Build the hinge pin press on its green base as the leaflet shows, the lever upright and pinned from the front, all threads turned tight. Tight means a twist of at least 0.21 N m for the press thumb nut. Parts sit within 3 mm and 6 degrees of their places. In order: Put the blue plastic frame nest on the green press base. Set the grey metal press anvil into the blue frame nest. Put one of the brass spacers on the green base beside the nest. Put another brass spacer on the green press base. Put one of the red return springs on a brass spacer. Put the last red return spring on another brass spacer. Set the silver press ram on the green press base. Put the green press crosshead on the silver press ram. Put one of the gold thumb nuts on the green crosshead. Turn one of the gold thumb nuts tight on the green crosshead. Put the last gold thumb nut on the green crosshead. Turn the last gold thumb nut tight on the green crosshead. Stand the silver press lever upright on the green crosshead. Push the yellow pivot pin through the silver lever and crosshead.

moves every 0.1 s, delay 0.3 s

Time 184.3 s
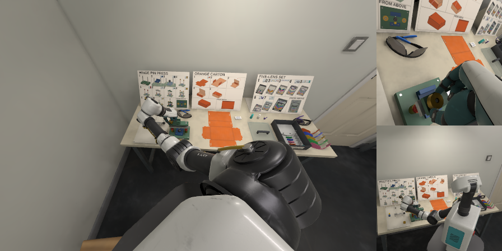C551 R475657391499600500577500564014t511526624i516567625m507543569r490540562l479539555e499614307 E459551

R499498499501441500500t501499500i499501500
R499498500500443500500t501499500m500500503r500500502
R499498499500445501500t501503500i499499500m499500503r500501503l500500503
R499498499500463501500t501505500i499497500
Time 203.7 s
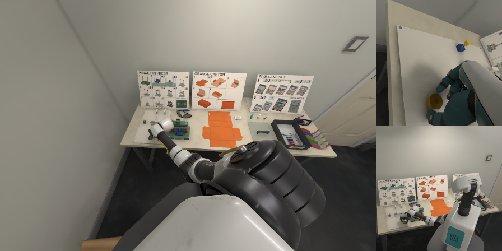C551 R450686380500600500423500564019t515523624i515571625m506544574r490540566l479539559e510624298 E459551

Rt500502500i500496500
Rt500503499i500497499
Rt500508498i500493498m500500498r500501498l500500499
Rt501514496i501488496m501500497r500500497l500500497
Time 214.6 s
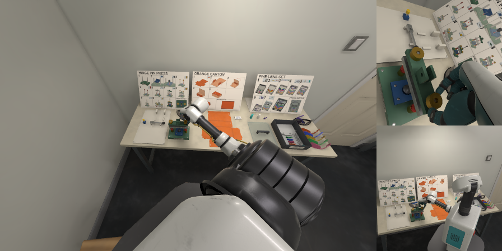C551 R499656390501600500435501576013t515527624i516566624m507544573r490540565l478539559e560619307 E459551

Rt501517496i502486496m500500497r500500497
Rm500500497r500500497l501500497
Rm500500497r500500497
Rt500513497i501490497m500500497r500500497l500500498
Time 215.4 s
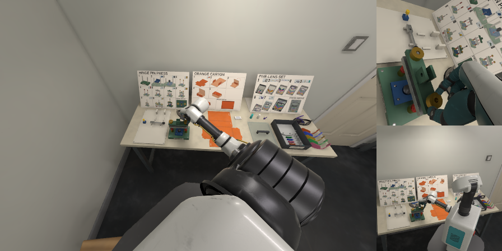C551 R499656390501600500436500576011t515528625i515564625m507544569r490540561l479540555e561619307 E459551

Rm500501498l500501499
R499499500500501500500t500506499i500497499m500501500r499502500
R499499500500517500500t500507499i501496499m500500502r499501501l500500501
R500499500500537500500t500510498i501495499
R499499499500552500500t501511497i501493498m500500499r500501499l500500499
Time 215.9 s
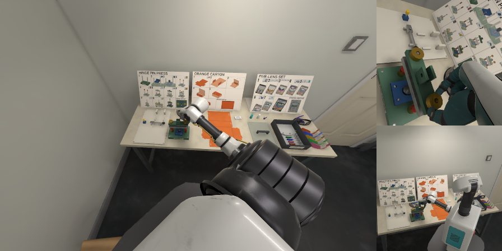C551 R499656390501600500436500576012t515527624i515564625m507544565r491541558l479541552e560619307 E459551

R499499499500559499500t502510498
R499499499500561499500i500494498r500501498l500501499
R499499500501562499500m500500499
R499499500501562499500
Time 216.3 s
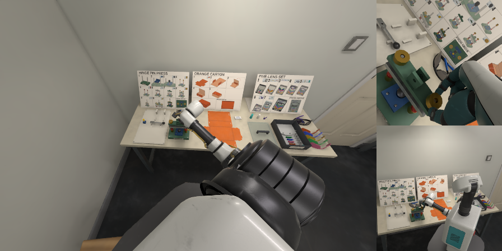C551 R499656390500600499475501597011t514528624i516564625m507544566r490542558l478541553e549625302 E459551

R499499499500562499500t503510498i501494499l500500499
R499498499500546498500t502505499i500497499
Rt500499500i500499500l500500501
R499499500500489499500t501497500i500502500l500500501
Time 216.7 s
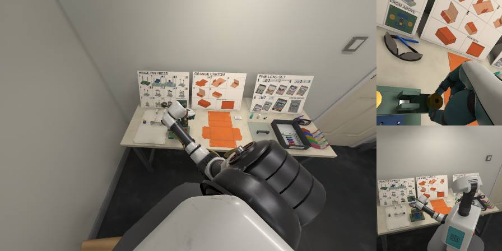C551 R500657390499600500559501581012t513528624i515564625m507544564r490543557l478542552e525626302 E459551

R500499499500462500500t501495500i500504500
R501498498500447500500i500503500
R501497498500440501500m500500503r500499502l501500501
R500497500500439501500t501499500i500501500m500500506r500498504
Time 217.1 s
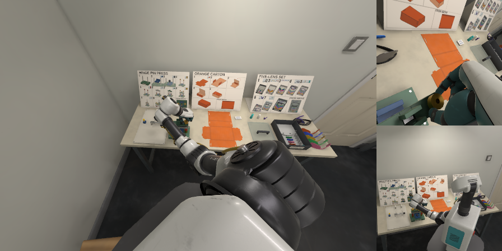C551 R500657390500600500582500558014t513526624i515566625m507544564r490543557l478542552e517622306 E459551

R499498500500438500500t501500500i500501500m499499507r500499503l501498504
R498498499500440501500i500501500m499500502r500497504l500499503
R498498499500443501500m500500502r500498504l501498504
R499497499500454502500t501506500i500496500m500500504r500500505l501499504
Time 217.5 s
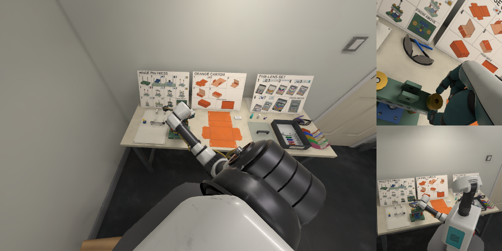C551 R500657390501600499514501599019t514523624i515569625m507544567r490541559l478542553e538627300 E459551

R499498499500476502500
R499498499500502501500i500496500l500500502
R499499499500527500500t500503499i500499500
R499499499500545500500t501508498i501495499m500500498r500500498l500500499
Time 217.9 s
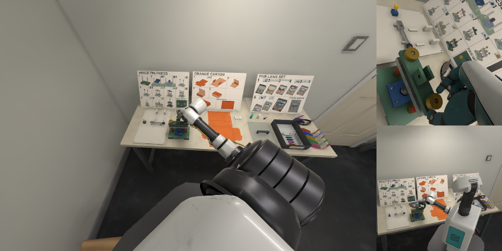C551 R499657390501600500440501580017t514524624i515569625m506543572r490539564l479539558e558620306 E459551

R499499499500556500500t502513497i502490497m500500497r500500497l501500497
R499498499500561500500t503513497i502489497m500500497r500500497
R498498499501562499500t503514496i501488496m500500497r500500497l501501497
R498498500501563499500m500500497r500500497
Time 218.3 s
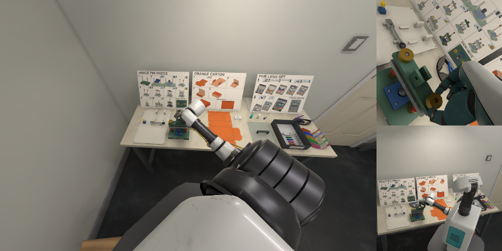C551 R499657390500600499465501594012t514527624i515566625m506543573r490540565l479539559e552624303 E459551

R498498500500563499500i501488497m500500497r500500497l500500498
R498498500500556499500t503510498i501492498l500500499
R498497500500533498500t501503500i500498500m500500501r500500501l500500501
R499497500500506499500t501499500i501501500m500500502
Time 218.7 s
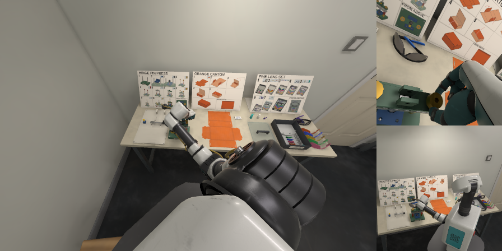C551 R500657390499600500549501587011t513528624i516564625m506544569r490540561l479540555e528627301 E459551

R499498500500476500500t501497500i500503500
R500498499500454500500
R501498498500443500500t501499500i500501500
R501498499500439500500t501498500m500500501r500500501l500500501
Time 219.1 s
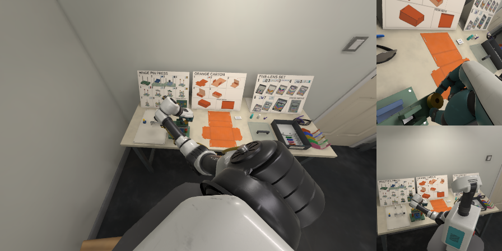C551 R500657390500600499584500554012t512527624i515566625m507543569r490540561l479540555e517622306 E459551

R500498500500438501500t501499500
R499498500500438501500m500500501r500500501
R499498499500441501500i500501500m500500502r500500502l500500501
R499497499500446501500t501503500i499498500m500500504r500500504l500499503
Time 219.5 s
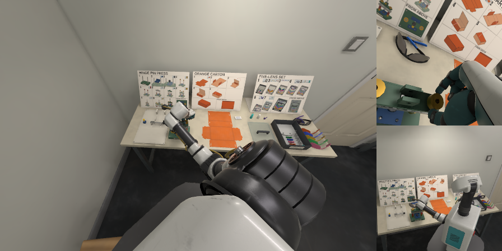C551 R499657390501600499525501597016t513525624i516568625m507544570r490540562l479540556e534627300 E459551

R499497499500465502500r500500503
R499497499500488502500t501508499i500493499m500500499r500501499l501500500
R499499499500515501500t502513497i502489497m500500497r500500497l501500497
R499499499500538500500t502513497i502489497m500500497r500500497
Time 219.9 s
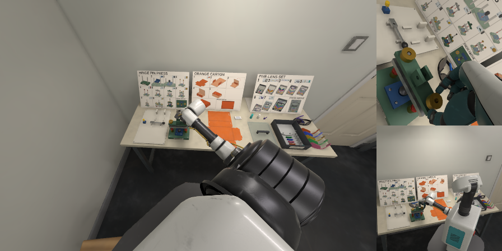C551 R499657390502600500445501584016t514525624i516568625m507543572r490540565l478539558e557621305 E459551

R499499499500552500500t502514497i502488497m500500497r500500497l501500497
R499499499500559500500m500500497r500500497
R498499499500562499500m500500497r500500497l500500498
R498499499500563499500m500500497r500500497l500500498
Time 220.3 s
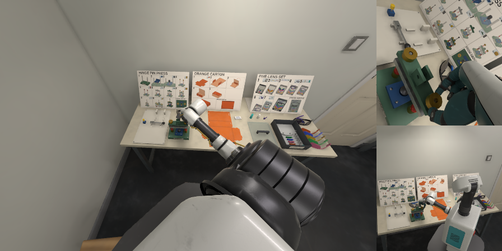C551 R499657390500600500456501590011t514528624i516564625m507543571r490540563l479539557e555623304 E459551

R498499499500562499500
R498499500500563499500t504511497i500490497m500500498r500500498l500500498
R498498500500547498500t502505499i500495499m500500499r500500499l500500499
Rt501500500i501500500m500500501r500500501l500500501
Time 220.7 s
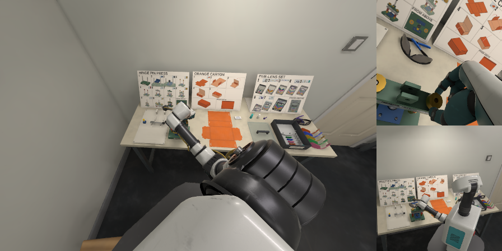C551 R500657390499600499539501592011t513528624i516564625m507543567r491540559l479539554e531627300 E459551

R499498500500490499500t500498500i501502500
R500499500500463500500t501496500i501504500
R501499499500446500500i500503500
R501498498500440501500
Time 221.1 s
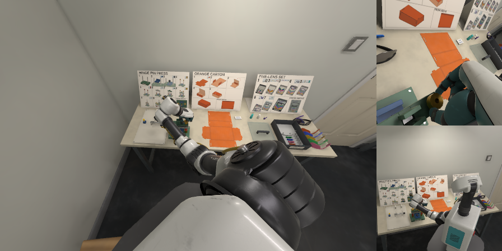C551 R500657390500600499586500552012t512527624i516565625m507543566r491540558l479539553e516621307 E459551

R500497499500439501500t501499500m500500502r500500502l500500501
R499497499500439501500l500500502
R499498499500440501500i499501500m500500504r500500503
R498498499500443501500t501500500m500500504r499501503l501499502
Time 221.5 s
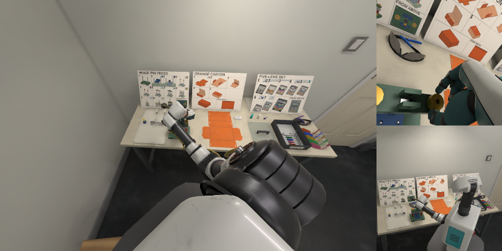C551 R500657390501600499535501594017t513524624i516569625m507543567r491540559l479539554e532627300 E459551

R498497499500454501500t501505500i499496500m499500505r499500505l500500504
R499497500500476501500t501505500
R500498499500494501500r500500502
R499499499t501503499i500498499
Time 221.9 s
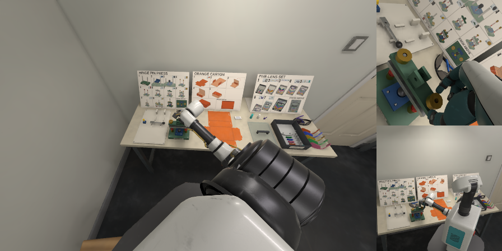C551 R499657390501600499452501588018t514523624i516569625m507543571r490540563l479539556e555622304 E459551

Rt501507498i501494498m500500498r500500497l501500498
Rt502512497i502489497m500500497
Rt502513497m500500497r500500497l501500497
R499498500500502500500t502514497i501489497m500500497r500500497
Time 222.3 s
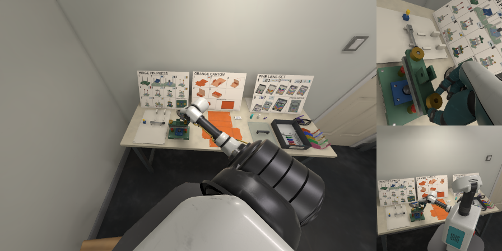C551 R499657390501600500435500576013t514526624i515566625m506543574r490540566l478539559e560619307 E459551

R499498499500517500500m500500497r500500497l501500498
R499499499500537500500m500500497r500500497l500500498
R499499499500552500500m500500497r500500497l500500498
R499499499500558499500m500500497l500501498
